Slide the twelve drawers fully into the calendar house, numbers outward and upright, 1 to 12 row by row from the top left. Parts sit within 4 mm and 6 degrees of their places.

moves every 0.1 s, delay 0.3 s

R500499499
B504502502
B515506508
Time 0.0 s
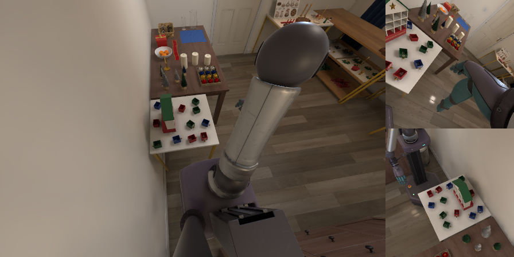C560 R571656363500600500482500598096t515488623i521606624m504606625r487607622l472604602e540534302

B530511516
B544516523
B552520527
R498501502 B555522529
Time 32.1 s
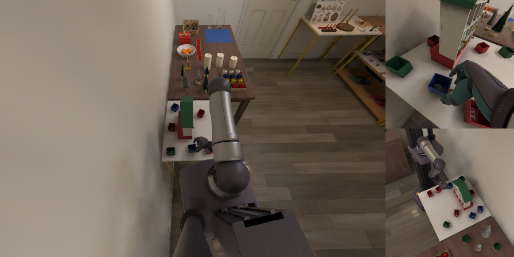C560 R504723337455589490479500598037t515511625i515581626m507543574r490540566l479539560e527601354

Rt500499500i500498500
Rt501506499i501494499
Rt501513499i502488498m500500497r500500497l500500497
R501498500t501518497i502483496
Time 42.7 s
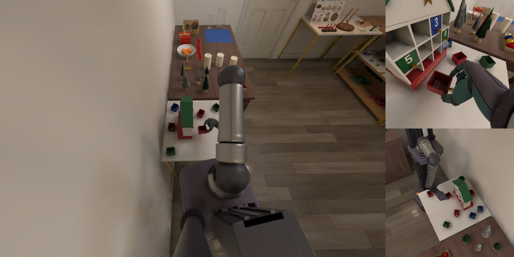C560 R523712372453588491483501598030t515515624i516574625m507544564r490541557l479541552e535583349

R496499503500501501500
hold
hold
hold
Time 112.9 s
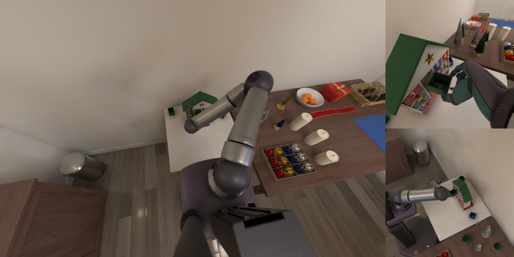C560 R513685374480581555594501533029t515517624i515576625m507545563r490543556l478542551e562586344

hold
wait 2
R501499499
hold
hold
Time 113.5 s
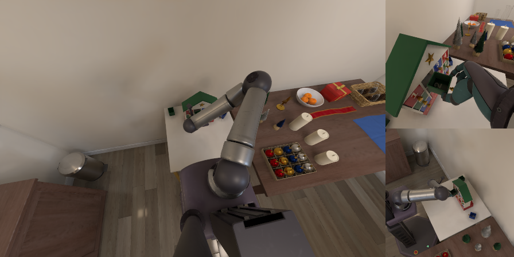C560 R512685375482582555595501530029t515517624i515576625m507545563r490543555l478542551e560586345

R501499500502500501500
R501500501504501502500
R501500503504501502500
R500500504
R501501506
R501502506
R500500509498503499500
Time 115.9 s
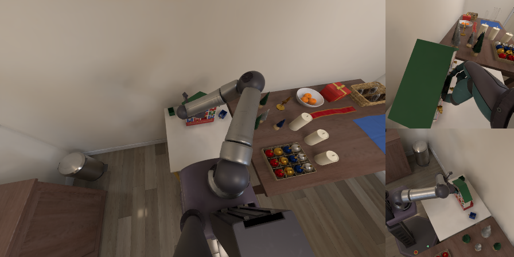C560 R509684388491586550598501518030t514516625i515576626m507545563r490543556l478542551e556588347

R492501479512499502500t501495500m500498507r500499505l500499504
R485501480513499502500i500501500m500499507r500499503l501499503
R480500488510500502500r500501505l501500505
R481500497m500500503
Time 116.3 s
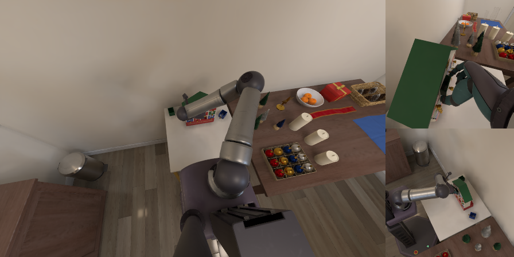C560 R508684387490584554598500518043t514507625i515586626m507544566r490542557l478540552e555588347

R487500509t500501500l500500504
R492500516r500500502
R497499515
R499499509r500499501
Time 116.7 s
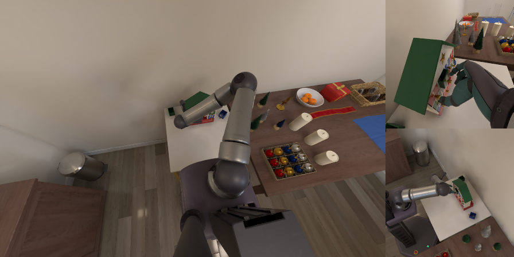C560 R503684383488577563598500519044t515506625i515587626m507543573r490541563l479539558e550591350

Rr500499501
R501499501
R501499500
hold
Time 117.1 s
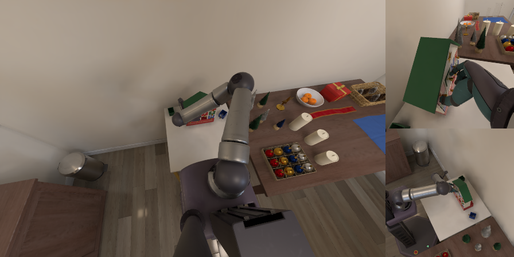C560 R501684387488577563598500518043t515507625i515587626m507543574r490541565l478539560e548592350

hold
R505500490500498500500t500496500i500504500
R512501481500495499500t500495500i500505500e512498497
R525504475499491499500
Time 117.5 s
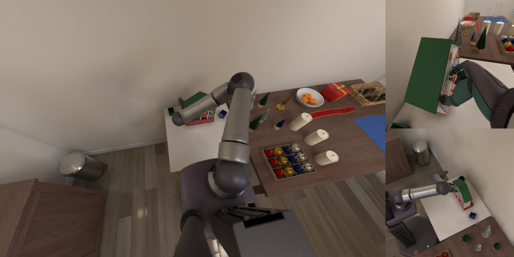C560 R501684387488577563598500518043t515507625i515587626m507543574r490540566l478539560e548592350

R538508474499489499500
R551512479498487500500
R561516485498486500500
R567518494498486500500e554485471
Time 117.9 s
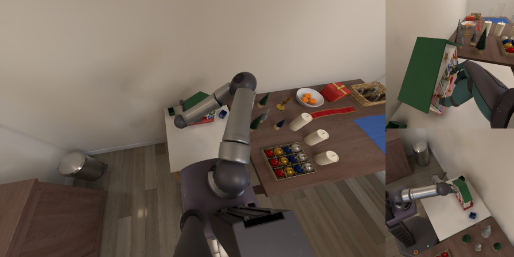C560 R503684384486577563598500521049t515503625i515591626m507543574r490540566l478539560e551591349

R569520501498485499500e555487467
R569521508498485499500
R568522513498485499500
R566523518499486499500
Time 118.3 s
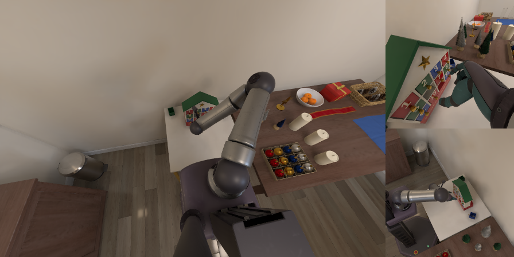C560 R521689378477578558593500537050t515502625i515591626m507543574r490540566l478539560e566586343

R564525523499486499500
R560526528499485499500
R556528534498485499500
R550529540498485498500
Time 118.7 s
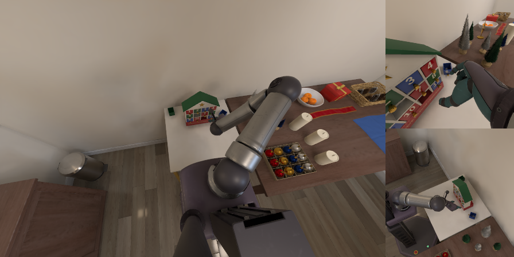C560 R542696382468579552586500552050t515502625i515591626m507543574r490540566l478539560e581583332

R542530545499486498500
R531530548499486498500
R519527547499487499500
R507522542499488499500
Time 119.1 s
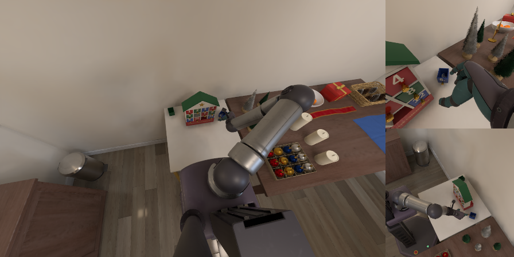C560 R560705392461580545576500565050t515502625i515591626m507543574r490540566l478539560e590587325

R500517534499491499500
R497510522500494499500
R497505511
hold
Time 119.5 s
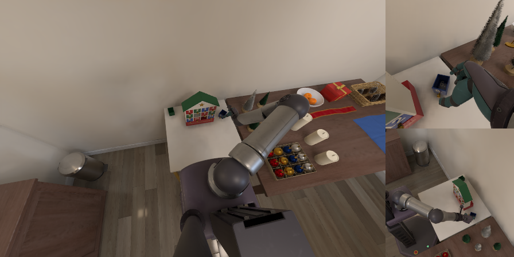C560 R568715407456581538565501576050t515502625i515592626m507543574r490540566l478539560e593598326

hold
hold
hold
hold
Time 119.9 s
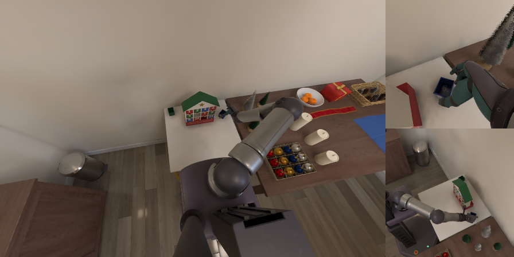C560 R567718412454582535561500579050t515502625i515592626m507543574r490540566l478539560e593603327

R499498499
R498498500
hold
hold
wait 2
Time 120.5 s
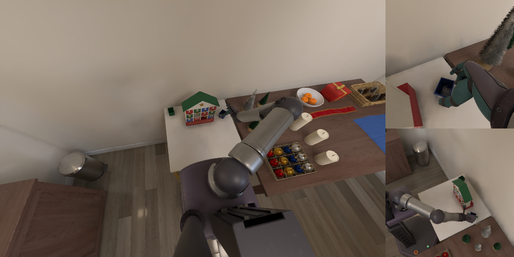C560 R567718413454582535561500579050t515502625i515592626m507543574r490540566l478539560e593603328

R499505499t500504500i500496500
R499511498
R499517498t500504500
R500518499t500504500i500496500
R500514499
R500509499t500503500i500496500
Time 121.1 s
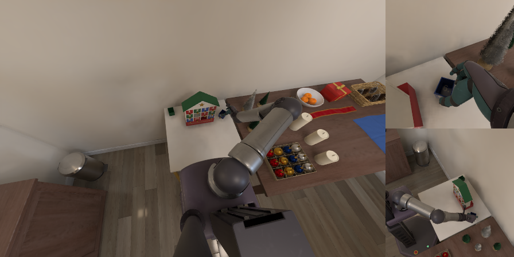C560 R567719413454582535561500579046t515505625i515588626m507543574r490540566l478539560e592604328

Rt500503500i500496500
Rt500503500i500496500
Rt500503500i500496500
hold
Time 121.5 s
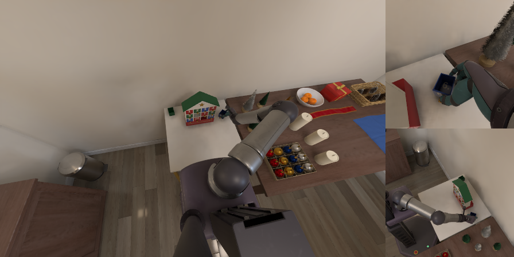C560 R567724413454582535561500579040t515508625i515584626m507543574r490540566l478539560e593609328

Rt500509499i501491499m500500498r500500498l501500498
R499498498t501516498i502484498m500500497r500500497
R497490492500498500500t501517498i502483498m500500497r500500497l501500497
R494481484500497500500t501519498i501481497m500500497r500500497
R489478469500495500500m500500497r500500497l501500498
R485482456500494500500m500500497r500500497l500500498e517479477
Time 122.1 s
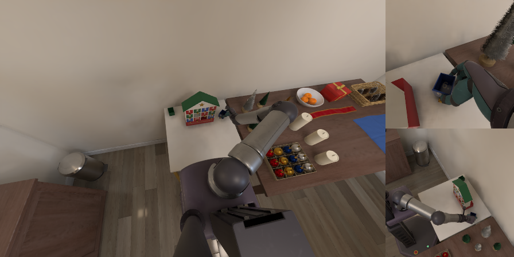C560 R567725412454582535561500579036t515511624i515581625m507543572r490540564l479539558e593609328

R481492447500493500500m500500497r500500497l500500498e518490477
R481502445500492500500
R482512452500493500500m500500497r500501497l500501498
R486520462500494500500
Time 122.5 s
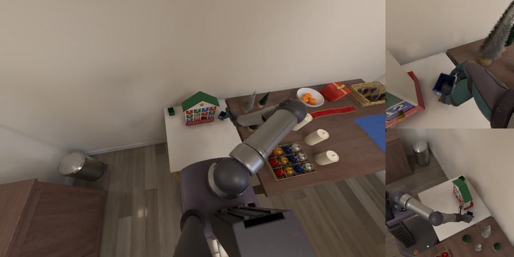C560 R564719403453582532557500582036t515511624i514580625m507543568r490540560l479540555e596603324

R491517477
Rm500501498r499501499l500501498
hold
R499500498500499501500
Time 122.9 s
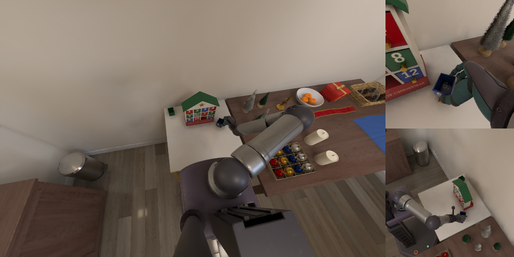C560 R558722389451582529551500586036t515511624i514580625m507543565r491541558l479540553e601604318

Rm500501499r500501499
hold
hold
hold
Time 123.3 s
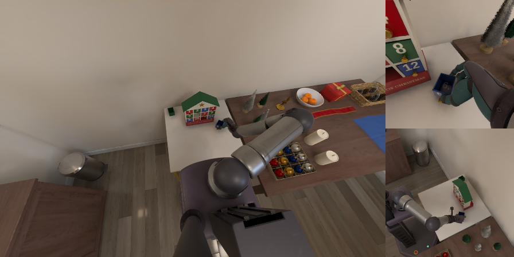C560 R557725386450582528550500587036t515511624i514580625m507544563r490542557l478541551e602607317

R500500499t500510499i501491499
Rt500499500i500499500
Rt500498500i500502500
R500498499t500496500i500504500
R499488499t500495500i500507500m500499503r500499502l500499501
R499477499500501499500m500499506r500497503l501497503
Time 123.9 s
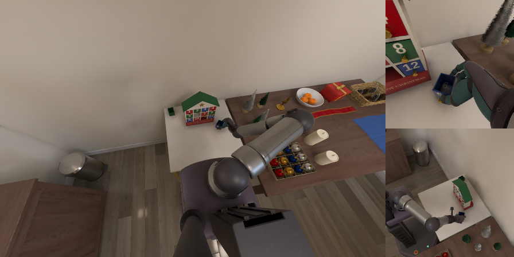C560 R557725386450582528549501587038t515510624i514581625m507545562r490542556l478541551e602607317

R499476499501506500500t501499500i501503500r500499506l501498505
R498482498501512500500m500500506r500499504
R497489497501521500500t500501500m500500506r500500503l500500502
R496492496500527500500m500500505r500500502l500500502
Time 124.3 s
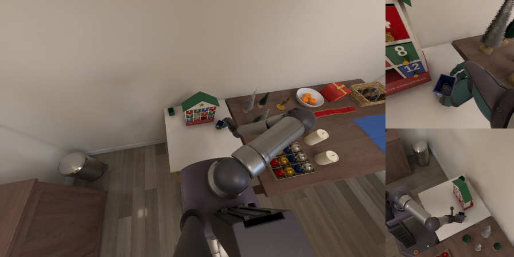C560 R557722386450582528550501587046t515505624i514588625m507544565r490541558l478540552e602605317

R495492495500532500500r500500502
R495493493500534500500r500500502
R493494492500535500500m500500501r500500502l501500502e480510523
R492495491501536500500r500500502e481518522
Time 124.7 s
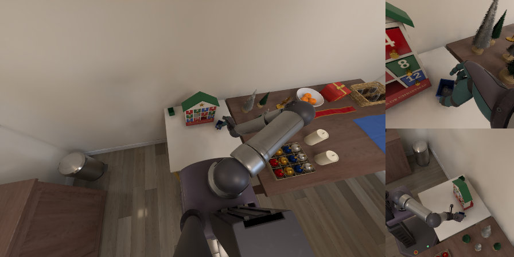C560 R557717386454581536561500579046t515505624i515588625m507544572r490540562l479539556e597599321

R490497491501536500500e481522522
R489498491501536500500l500500501e481527521
R489500492500536500500
R489502492500536500500
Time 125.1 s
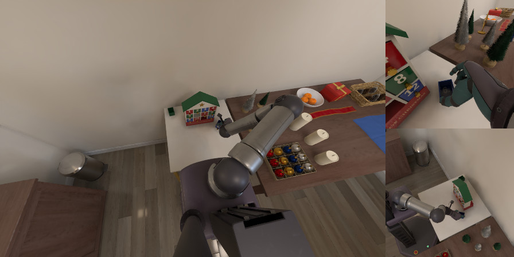C560 R556715385472581552588500547046t515505624i515588625m507544574r490540565l479539559e591601329

R490504493500535500500
R491505494501535500500
R492506496501535500500
R493506497501534500500e481536510
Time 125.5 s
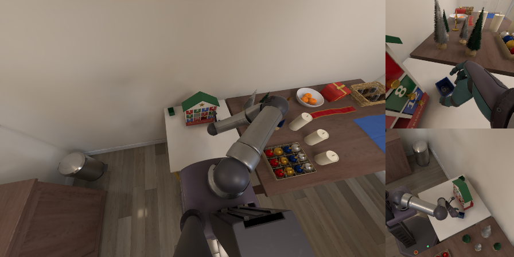C560 R554715383495580559600500509046t515505624i515588625m507544574r490540566l479539560e585609335

R495506498500530500500
R497505498500524500500
R499503499500515499500
hold
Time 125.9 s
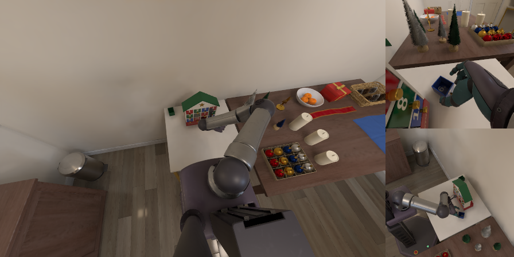C560 R552716382518580557595500470046t515505624i515588625m507544574r490540566l479539560e579620340

hold
R500500499
hold
hold
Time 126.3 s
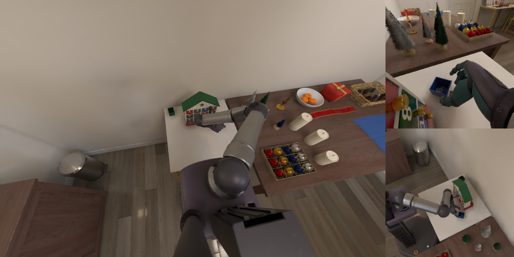C560 R552718381530580552587500451046t515505624i515588625m507544574r490540566l479539560e576626341

hold
hold
hold
R501500500
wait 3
R500499499
hold
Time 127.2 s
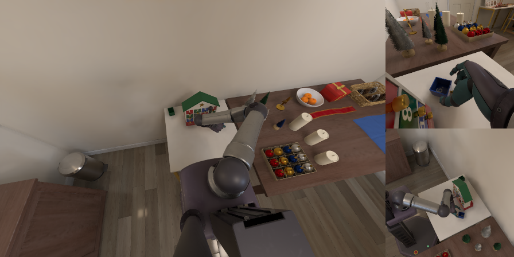C560 R552718381530580552587500450046t515505624i515588625m507544574r490540566l479539560e576626341

R500502499t500505500i500494500
R500508500
R500514500i500494500
R500518500t500504500i500495500
R500516499t500504500i500495500
R500512499i500495500
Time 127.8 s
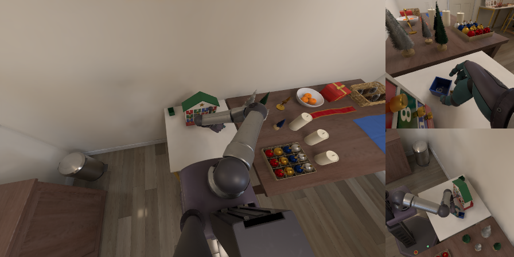C560 R552719382530580552587500450040t515509624i515584625m507544574r490540566l479539560e575627341

R500507499t500504500i500495500
Rt500504500i500495500
Rt500502500i500498500
Rt501508499i501492499m500500498r500500499l500501499
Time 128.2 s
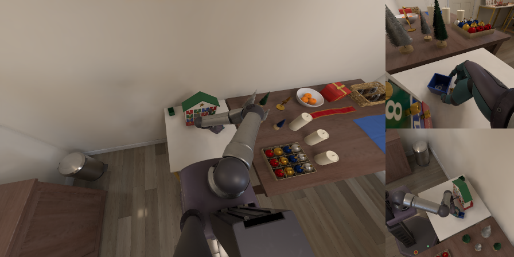C560 R552725382530580552587500450032t515513624i515577625m507544574r490540566l479539560e574630342

Rt501515498i502485497m500500497r500500497l501500497
Rt501517498i502483497m500500497l501500497
R499494495t501518497i502482496m500500497r500500497l501500497
R495485489m500500497r500500497l501500497
R488475478501495500500m500500497r500500497
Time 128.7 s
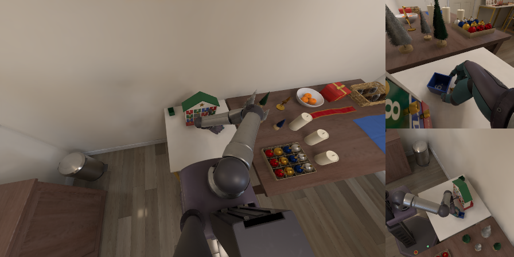C560 R552725382530580552587500450029t515515624i516575625m507544572r490540564l479539558e573630342

R478468467502488500500m500500497r500500497l500500498
R468465460504479499500e494470508
R459463459505473499500m500500497r500501497l500501498e474461517
R452464466505470499500e461457523
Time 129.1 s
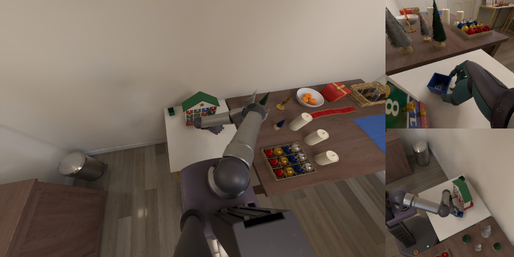C560 R550721378529580553588500452029t515516624i516575625m507544568r490540560l480539554e574628341

R447465477505468499500m500500497
R444469492505468499500m500501498r499501499l500501499
R444472507506468500500
R450477519506469501500
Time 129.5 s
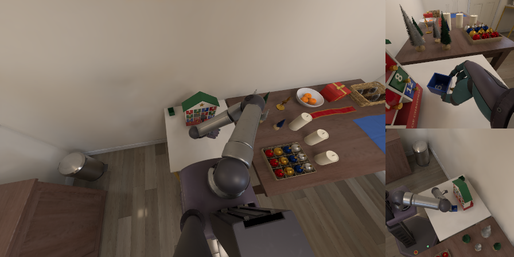C560 R536709367513576563598501480029t515516624i516575625m507544565r491541557l479540552e570617346

R461482527505472501500m500500499r500502499l500501499
R475489524504478501500
R487494516
hold
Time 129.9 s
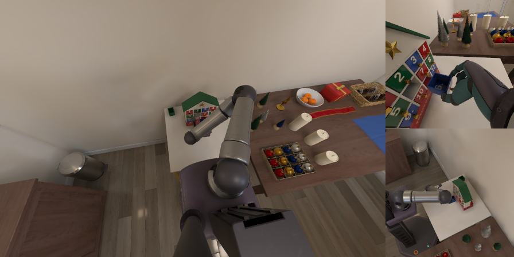C560 R518701369489572568599501515030t515516624i516575625m507545563r490541557l479541551e557608351

hold
R500499500500499500500
hold
hold
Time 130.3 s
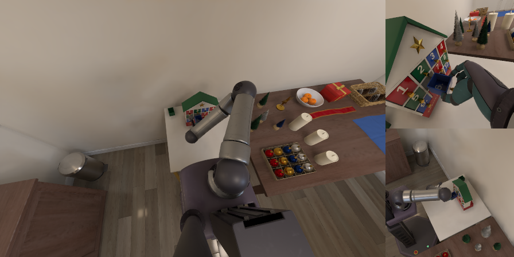C560 R513699374479570568596501529029t515516624i516575625m507545562r490543556l478542551e555602351

R500499503500499500500
R500500507
R501501509
R502502508
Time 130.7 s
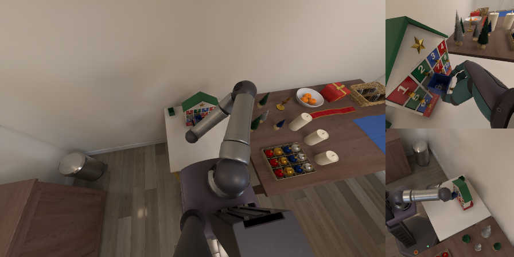C560 R513699375478571567595501530029t515516624i516575625m507545562r490543556l478542551e555602351

R500500509498502500500
R496498511496504499500
R491494516493508498500
R489493520491509497500e493496501
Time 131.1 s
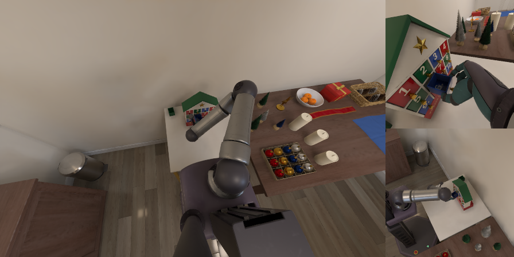C560 R513699377478571567595501531029t515516624i516575625m507545562r490543556l478542551e555601350

R489493524492508497500
R492495523494506498500
R495497516
hold
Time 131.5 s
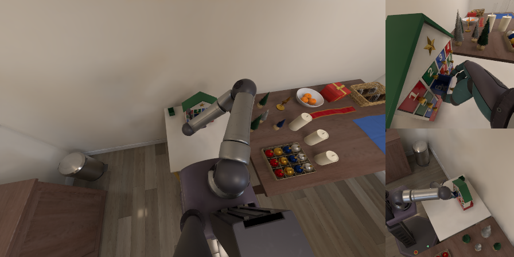C560 R511698383485576563597500523030t515515624i516575625m507545562r490543556l478542551e554600351

R499499503
hold
hold
hold
